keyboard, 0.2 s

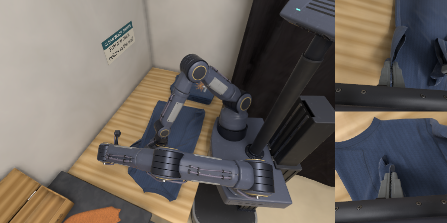R -91 890 462, -15 96 -22, -76 3 65, 2. L -249 845 490, 17 85 51, 97 -6 -23, 3. Base. Camera 980, -3 74 67, 100 5 0

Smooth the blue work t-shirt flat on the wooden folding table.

R> d7 r20 s4 q2 x2 L> x3
